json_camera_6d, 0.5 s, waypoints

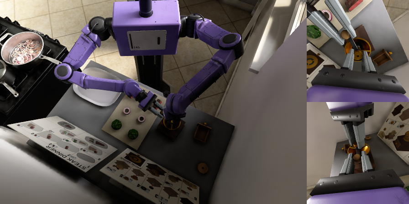R 45 57 990, 78 63 6, -58 75 -32, 25. L 96 88 965, 1 39 92, 97 -21 8, 26. Base. Camera 1074, -1 -40 -92
{"right": {"position": [0.045, 0.057, 0.990], "rotation": [0.247, -0.217, -0.944, -0.578, 0.750, -0.323], "gripper": 0.025}, "left": {"position": [0.096, 0.088, 0.965], "rotation": [-0.229, -0.894, 0.385, 0.973, -0.215, 0.081], "gripper": 0.026}, "base": [0.000, 0.000, 0.000]}

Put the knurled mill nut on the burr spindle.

{"right": {"position": [0.045, 0.058, 0.990], "rotation": [0.247, -0.217, -0.945, -0.578, 0.750, -0.323], "gripper": 0.025}, "left": {"position": [0.096, 0.089, 0.965], "rotation": [-0.396, -0.843, 0.365, 0.918, -0.367, 0.148], "gripper": 0.038}, "base": [0.000, 0.000, 0.000]}
